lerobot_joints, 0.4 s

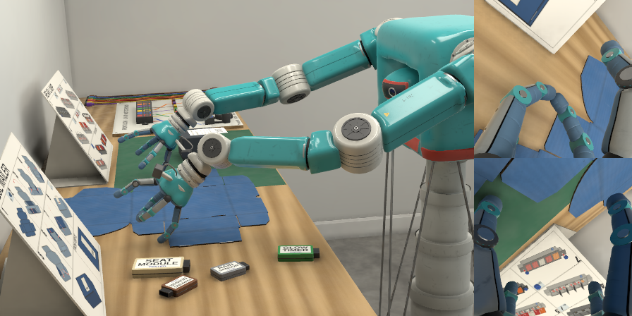R joints 64 24 -43 44 33 -41 31, 770 -228 866, 77 5 -63, 63 5 78, 126, tips 0 -71 124, 73 0 123, 0 73 123, -73 0 123. L joints 61 25 -39 48 -152 43 32, 765 242 862, 78 -3 -62, 62 -3 78, 120, tips 0 67 123, 5 0 121, 0 -66 123, -5 0 121. Torso joints 415. Base. Camera 713 1724 1372, -10 -96 -26, -99 12 -4
{"right_j1.pos": 64.1, "right_j2.pos": 24.3, "right_j3.pos": -43.5, "right_j4.pos": 44.0, "right_j5.pos": 32.9, "right_j6.pos": -41.4, "right_j7.pos": 30.9, "right_grip.pos": 100, "right_thumb_x.pos": 0.0, "right_thumb_y.pos": -70.7, "right_thumb_z.pos": 124.1, "right_index_x.pos": 73.0, "right_index_y.pos": 0.0, "right_index_z.pos": 123.1, "right_middle_x.pos": 0.0, "right_middle_y.pos": 73.0, "right_middle_z.pos": 123.1, "right_ring_x.pos": -73.0, "right_ring_y.pos": 0.0, "right_ring_z.pos": 123.1, "left_j1.pos": 60.9, "left_j2.pos": 25.1, "left_j3.pos": -39.5, "left_j4.pos": 47.7, "left_j5.pos": -151.9, "left_j6.pos": 42.7, "left_j7.pos": 32.1, "left_grip.pos": 95, "left_thumb_x.pos": 0.0, "left_thumb_y.pos": 67.4, "left_thumb_z.pos": 123.1, "left_index_x.pos": 5.4, "left_index_y.pos": 0.0, "left_index_z.pos": 121.4, "left_middle_x.pos": 0.0, "left_middle_y.pos": -65.6, "left_middle_z.pos": 123.4, "left_ring_x.pos": -5.3, "left_ring_y.pos": 0.0, "left_ring_z.pos": 121.4, "t1.pos": 415.4, "forward.pos": 0.0, "left.pos": 0.0, "turn_left.pos": 0.0}

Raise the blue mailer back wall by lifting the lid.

{"right_j1.pos": 64.1, "right_j2.pos": 24.0, "right_j3.pos": -43.5, "right_j4.pos": 43.2, "right_j5.pos": 32.6, "right_j6.pos": -40.6, "right_j7.pos": 31.0, "right_grip.pos": 100, "right_thumb_x.pos": 0.0, "right_thumb_y.pos": -75.2, "right_thumb_z.pos": 122.1, "right_index_x.pos": 72.9, "right_index_y.pos": 0.0, "right_index_z.pos": 123.1, "right_middle_x.pos": 0.0, "right_middle_y.pos": 72.9, "right_middle_z.pos": 123.1, "right_ring_x.pos": -72.9, "right_ring_y.pos": 0.0, "right_ring_z.pos": 123.1, "left_j1.pos": 61.0, "left_j2.pos": 24.6, "left_j3.pos": -39.6, "left_j4.pos": 46.4, "left_j5.pos": -151.9, "left_j6.pos": 41.8, "left_j7.pos": 31.8, "left_grip.pos": 98, "left_thumb_x.pos": 0.0, "left_thumb_y.pos": 66.5, "left_thumb_z.pos": 123.1, "left_index_x.pos": 2.4, "left_index_y.pos": 0.0, "left_index_z.pos": 119.4, "left_middle_x.pos": 0.0, "left_middle_y.pos": -70.2, "left_middle_z.pos": 121.7, "left_ring_x.pos": -2.4, "left_ring_y.pos": 0.0, "left_ring_z.pos": 119.4, "t1.pos": 415.2, "forward.pos": 0.1, "left.pos": 0.0, "turn_left.pos": 0.0}
